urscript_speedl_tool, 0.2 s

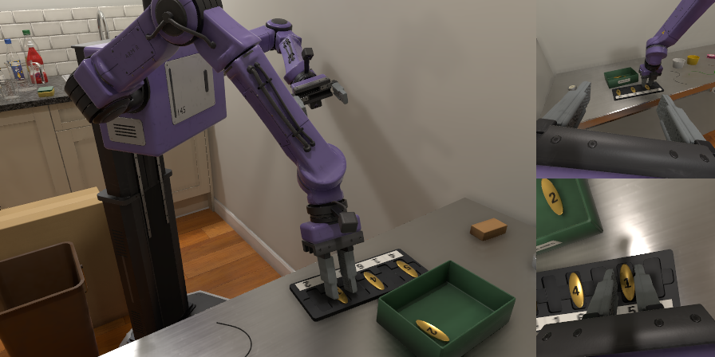R 113 476 550, 15 93 -34, -91 0 -41, 27. L 128 260 961, 21 13 -97, -95 25 -17, 94. Camera 501, -1 43 90, 100 3 0

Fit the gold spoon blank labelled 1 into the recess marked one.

speedl(in_tool([0.000, 0.000, 0.000, 0.00, 0.00, 0.00]), a=5) # right
rq_move(182) # right
speedl(in_tool([0.000, 0.000, 0.000, 0.00, 0.00, 0.00]), a=5) # left
rq_move(0) # left
